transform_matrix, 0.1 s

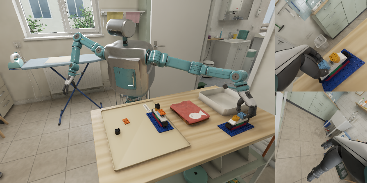R 322 -467 -4, 0 0 -100, 100 0 0, 96, tips 15 -12 123, 21 106 124, 4 106 125. L 281 832 89, 0 0 -100, -72 -69 0, 26, tips 16 -25 124, 20 -66 125, 5 -65 125. Base. Camera 1133 554 604, -80 -36 -47, -40 92 -1
right matrix: -0.001 1.000 0.001 0.322 1.000 0.001 0.000 -0.467 0.000 0.001 -1.000 -0.004; gripper: 0.096; thumb: 0.015 -0.012 0.123; index: 0.021 0.106 0.124; middle: 0.004 0.106 0.125
left matrix: 0.694 -0.720 0.003 0.281 -0.720 -0.694 -0.003 0.832 0.004 0.000 -1.000 0.089; gripper: 0.026; thumb: 0.016 -0.025 0.124; index: 0.020 -0.066 0.125; middle: 0.005 -0.065 0.125
base: 0.000 0.000 0.000

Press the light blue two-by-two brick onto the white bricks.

left matrix: 0.691 -0.723 0.000 0.282 -0.723 -0.691 -0.006 0.831 0.005 0.004 -1.000 0.086; gripper: 0.011; thumb: 0.018 -0.052 0.115; index: 0.020 -0.049 0.119; middle: 0.005 -0.055 0.121
